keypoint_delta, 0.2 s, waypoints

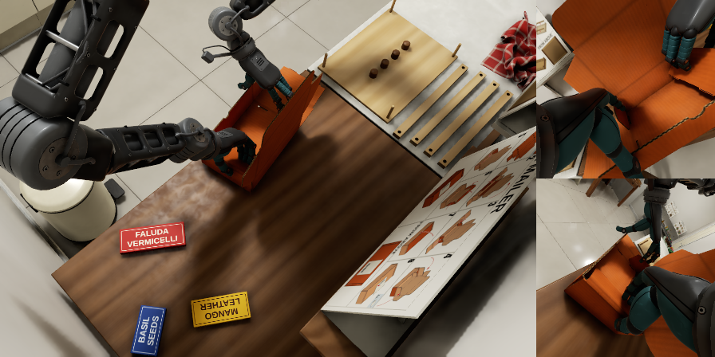R -25 1011 523, 27 94 -22, 56 4 83, 36, tips 15 21 125, 21 73 125, 4 70 126, -13 66 121. L 44 1020 716, 12 99 -8, -82 14 56, 96, tips 14 29 111, 21 -103 124, 4 -127 113, -12 -109 121. Base. Camera 1079, 5 90 43, 100 -5 0

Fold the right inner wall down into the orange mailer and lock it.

R500500500503501504498500496t500502500i500500500m500500500r500500500 L501506501494496504494504503t501495503i500504501m500513506r500501501 B500500500
